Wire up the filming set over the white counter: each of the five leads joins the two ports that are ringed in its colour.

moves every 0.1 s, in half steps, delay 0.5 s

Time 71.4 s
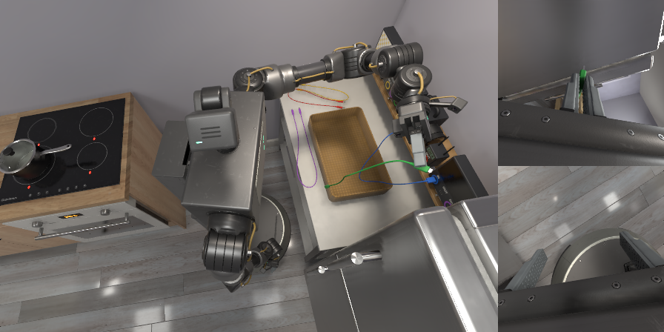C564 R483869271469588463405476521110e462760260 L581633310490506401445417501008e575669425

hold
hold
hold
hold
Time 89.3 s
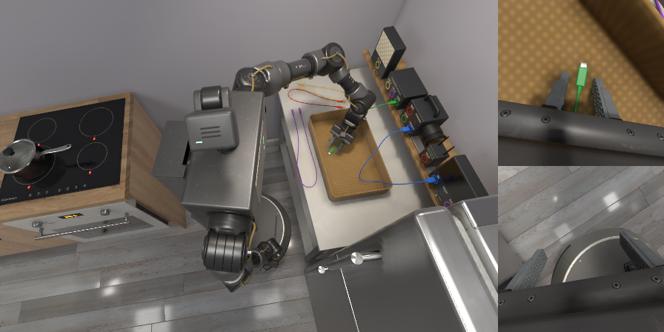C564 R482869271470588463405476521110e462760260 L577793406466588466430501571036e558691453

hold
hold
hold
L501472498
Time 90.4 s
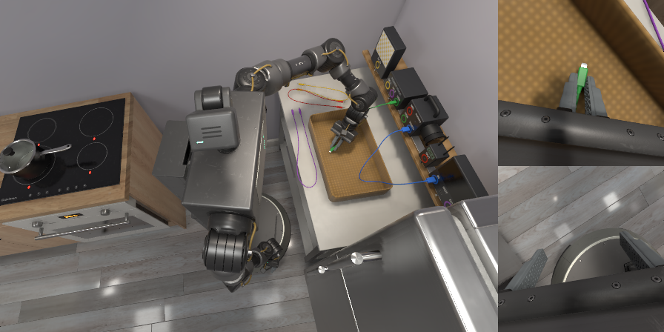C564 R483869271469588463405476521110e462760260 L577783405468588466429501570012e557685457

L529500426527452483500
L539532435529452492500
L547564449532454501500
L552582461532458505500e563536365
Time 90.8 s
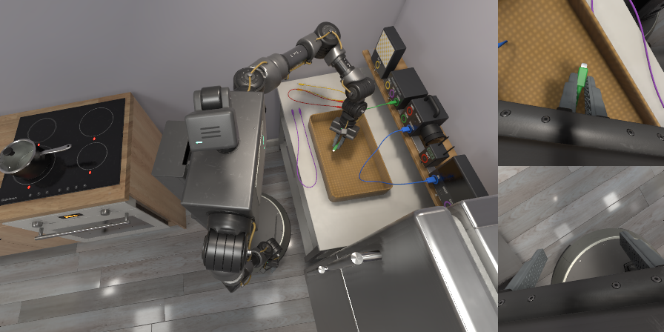C564 R482869271470588463405476521110e462760260 L576767396486593467419509558012e553678464

L545582471526466507500
L533574480520474505500
L518562490514484504500
L508552498
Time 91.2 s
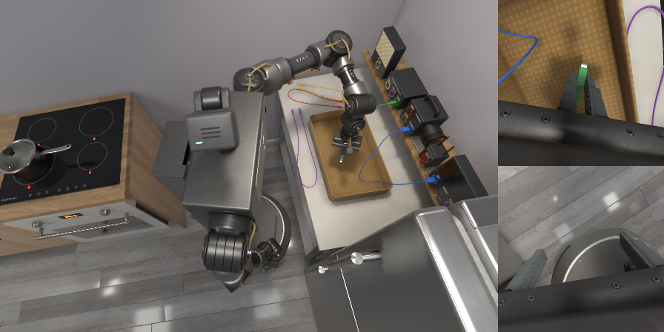C564 R483869271470588463405476521110e462760260 L583771381504599486404508528012e566680446

L503546499
L500540500
L500526500
hold
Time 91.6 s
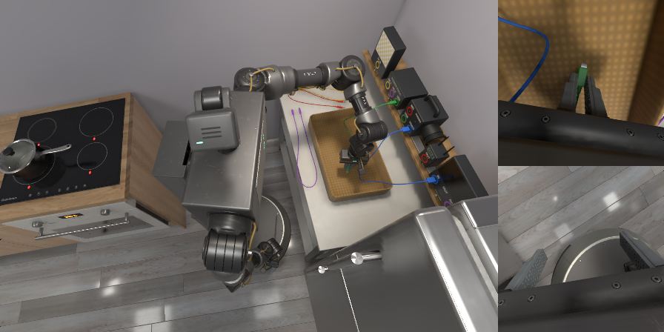C564 R483869271469588463405476521110e462760260 L590786377501600502401500510012e572688426

hold
hold
L500510500500500500515
L500502500
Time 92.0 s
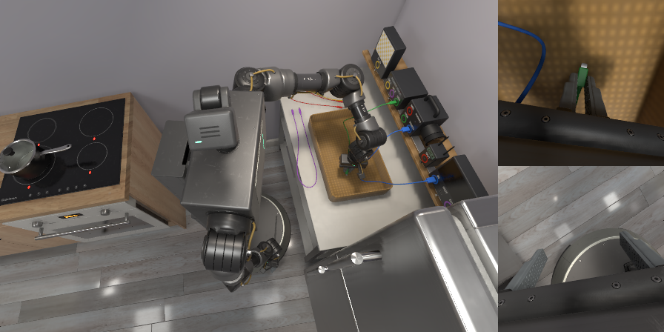C564 R482869271470588463405476521110e462760260 L590791377501600502400501510012e571692424

L500500500
L500492500
L498472499
L498452499
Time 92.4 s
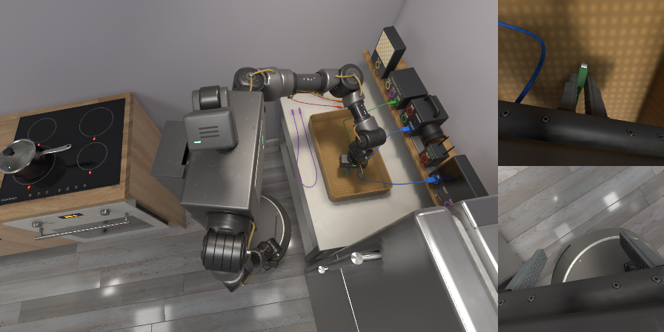C564 R482869271470588463405476521110e462760260 L590791377501600502400501510012e571692424

L501444498
L500448500e508460507
L500466500
hold
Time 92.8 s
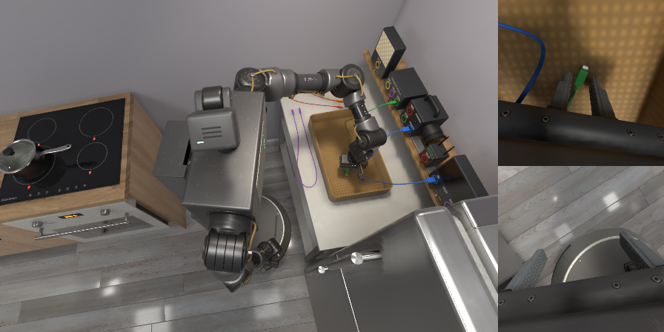C564 R483869271469588463405476521110e462760260 L590791377501600502400500510027e571692425

hold
hold
hold
hold
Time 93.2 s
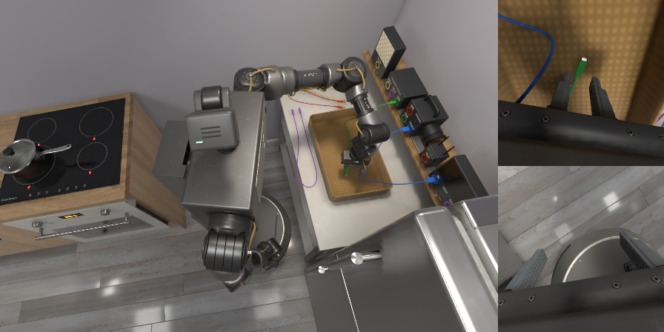C564 R483869271469588463405476521110e462760260 L590780377501600502401501510027e573684427

R500496500 L500496500
R500486500e500486500 L500486500e500488500
R500472500e502470501 L500472500e500472500
R500458500e500456500 L500456500e500458500
R500446500e494454494 L497446501e500450500
R500442500e492452493 L500444500e502448501
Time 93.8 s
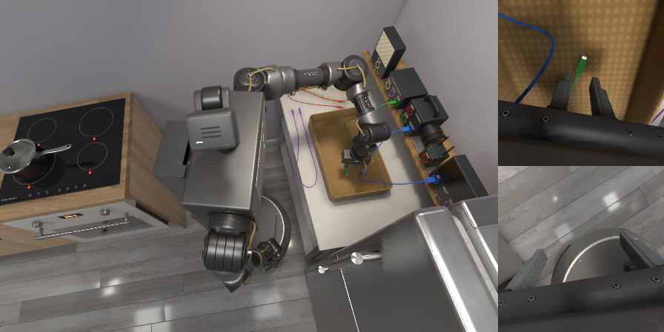C564 R483869271469588463405476521110e462760260 L590780377501600502400501510027e573684427

R498450499e498454496 L500450500e500452500
R498454499e498454499 L500452500e500454500
R500454500e500454500 L500454500e500454500
R500456500e502454501 L500456500e501456498
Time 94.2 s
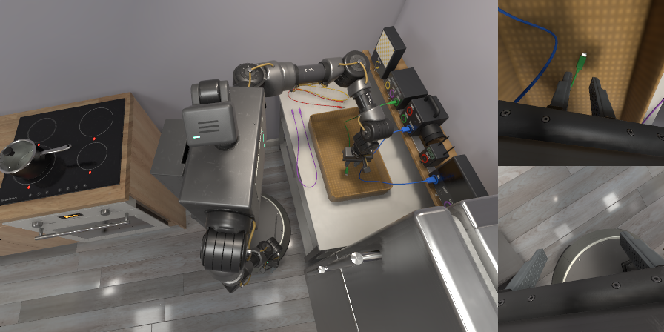C564 R483861271470588463405476521110e461753259 L590772376501600502400501510027e573676427

R500456500e502454501 L499456502e501454498
R500456500e502454501 L500456500e500456500
R500456500e502454501 L500456500e500456500
R500458500e502454504 L500458500e499456497
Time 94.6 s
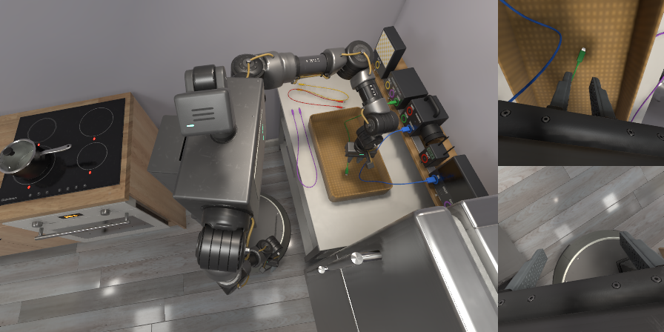C564 R483852271470588463405476521110e461746259 L590763376501600502400501510027e573669427

R500468500e508456510 L500466500e499462497
R500480500e508472510 L500480500e499478497
Re504490505
hold
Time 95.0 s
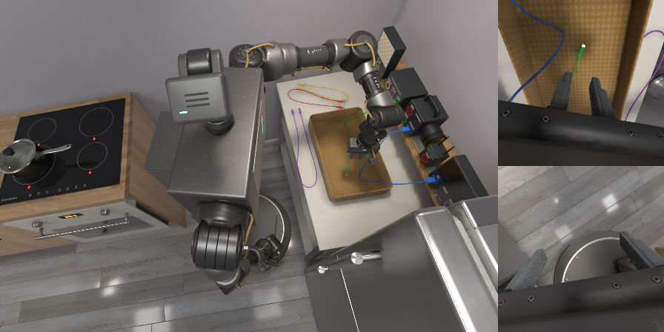C564 R483843271470588463405476521110e461737259 L590754376501600502400501510027e573660427

L500500500
R500500500
hold
L495502504496498500505
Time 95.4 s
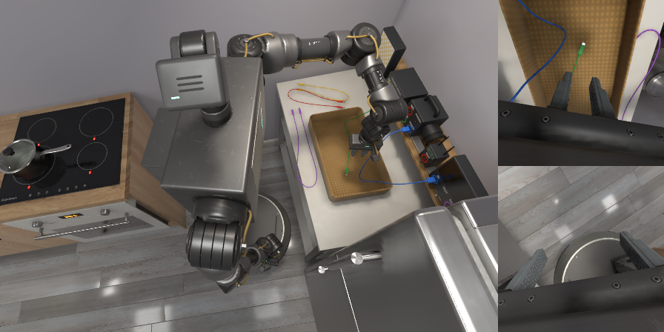C564 R482838271469588463405476521110e462729260 L590749377501600502401501510027e573653426

L487514518484498500500
L476530535469496497500
L470542550454496498500
L468550553445496497500
L476556547443496498500
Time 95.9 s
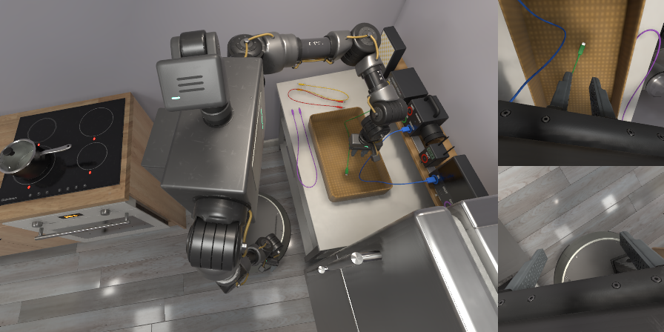C564 R482838271469588463405476521110e462729260 L590749377501600502400501510027e572653427

L492562533442496500500
L516568512443498505500
L534572497448500508500
L542564485458500507500
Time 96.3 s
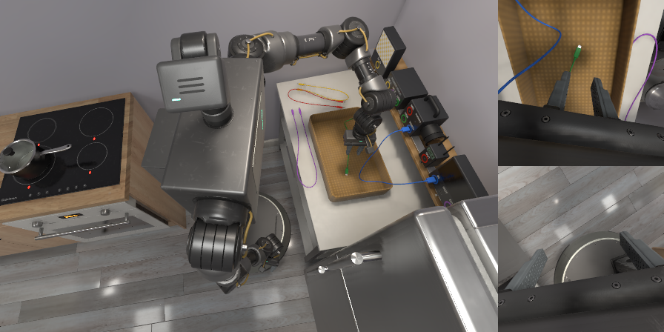C564 R483838271469588463405476521110e462729260 L586755383502598480400503507032e560661450

L535548484471500506500
L521526489484500504500
L508508495
hold
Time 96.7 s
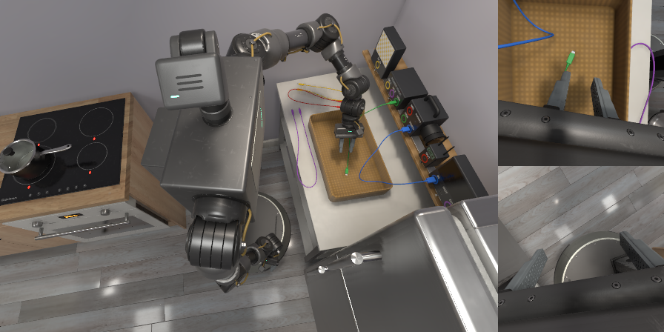C564 R482838271470588463405476521110e462729260 L585767388501584446400503504032e548672458

hold
L500522481500496500500
L500546462500494500500
L496558453500492500500
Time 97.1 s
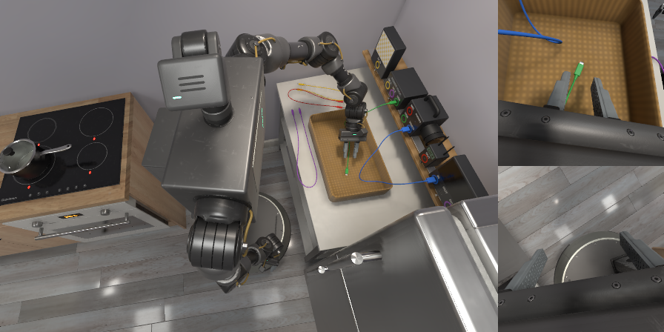C564 R483838271469588463405476521110e462729260 L591776386497573432400500504032e550679452

L500550462501492498500
L498544476
L499538486
L500532493
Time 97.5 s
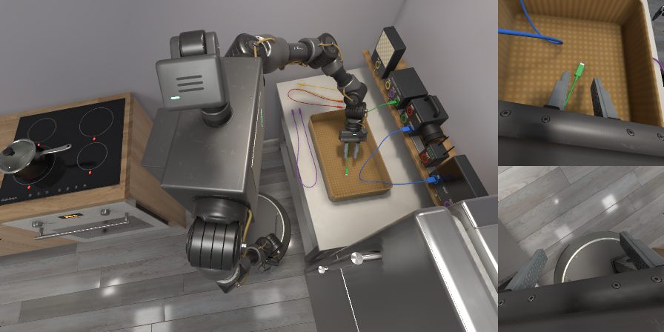C564 R482838271470588463405476521110e462729260 L591778384498573431400500502032e550683448

L500528496
L500516496
L501506498
L498502499500500500468
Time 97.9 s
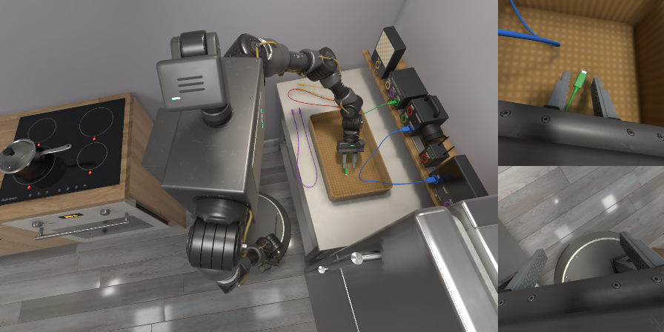C564 R483838271470588463405476521110e462729260 L591788377501573432400500498032e549690441

L500502500
hold
hold
hold
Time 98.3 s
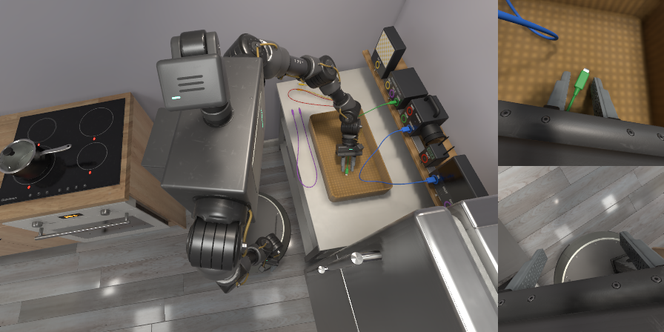C564 R482838271469588463405476521110e462729260 L591792376501573432400500498032e549692438

hold
hold
hold
hold
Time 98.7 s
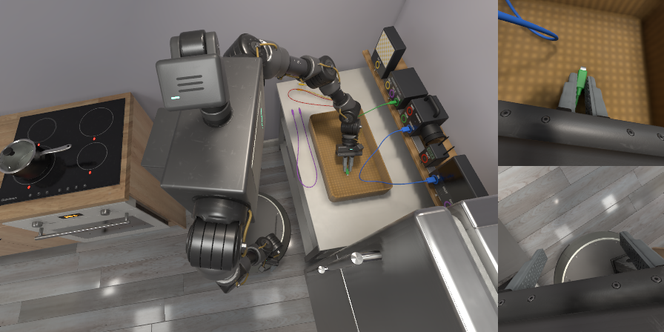C564 R482838271470588463405476521110e462729260 L591792376501573431400500498013e549692438

L500472500e506476525
L500440500502498501500
L503408507502492501500
L502396513502484501500
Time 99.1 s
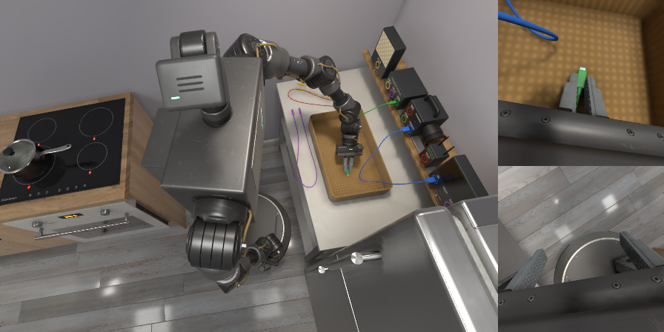C564 R482838271470588463405476521110e462729260 L591792376501573431400500498012e549692438

L503390525503470502500
L505388534502458504500e461440591
L506392541504452505500
L510394541504448505500
L512396542505446503500
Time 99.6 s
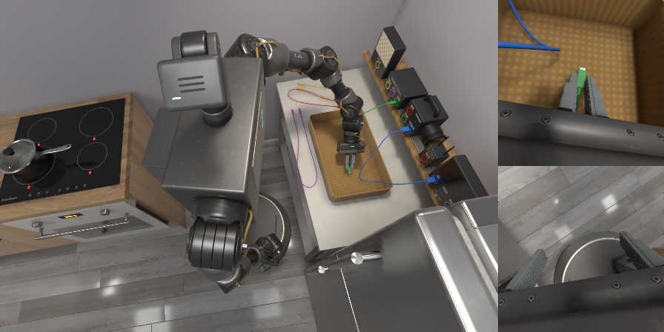C564 R483838271469588463405476521110e462729260 L591783377502574432400500496012e550686446

L516400543503444502500
L521406543503444502500
L528414543503442499500
L534424540504442498500e501460514
